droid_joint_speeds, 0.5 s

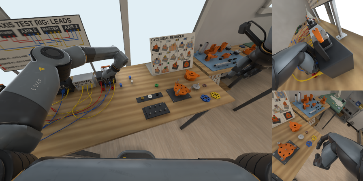R joints 95 121 -80 118 -91 90 -97, 415 -401 285, 0 25 -97, 41 -88 -23, 6, tips 17 30 107, 25 62 109, 6 44 75, -13 40 66. L joints 90 34 -106 52 -94 98 -35, 620 215 52, 7 9 -99, 33 -94 -6, 9, tips 12 -32 123, 25 -58 124, 6 -58 124, -14 -43 56. Torso joints 647. Base. Camera 120 -1 556, 63 1 -78, 1 -100 0

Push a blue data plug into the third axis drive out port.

[0.00, 0.01, 0.00, 0.01, 0.00, 0.00, 0.00, 0.94, 0.000, 0.000, 0.000, 0.000, 0.000, 0.000, 0.000, 0.000, 0.000, 0.000, 0.000, 0.000, 0.00, 0.01, 0.00, 0.03, 0.00, 0.00, 0.02, 1.00, 0.000, 0.000, 0.000, 0.000, 0.000, 0.000, 0.000, 0.000, 0.000, 0.000, 0.000, 0.000, 0.000, 0.001, 0.000, -0.001]
